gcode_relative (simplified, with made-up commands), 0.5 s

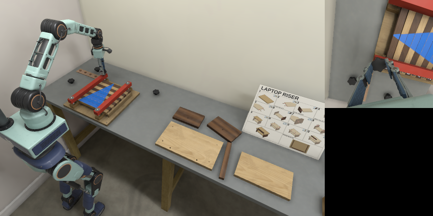R 622 105 126, 0 1 -100, -86 -51 0, 42. Base. Camera -329 -909 991, 64 34 -68, 49 -87 2

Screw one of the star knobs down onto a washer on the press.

G91 G1 X0.8 Y0.7 Z-0.4 A0.1 B-0.2 C-62.4 S32.4
